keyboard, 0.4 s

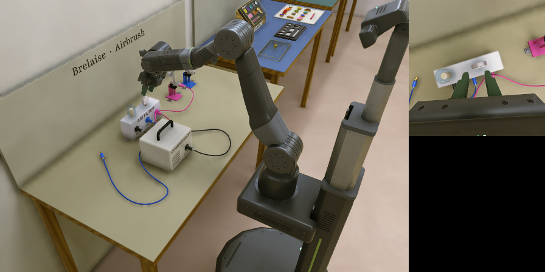R -241 814 1308, -33 91 26, 66 3 75, 31. Base. Camera 998, 0 63 78, 100 -1 0

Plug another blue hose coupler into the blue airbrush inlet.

> a55 r3 s73 k1 e4 j1
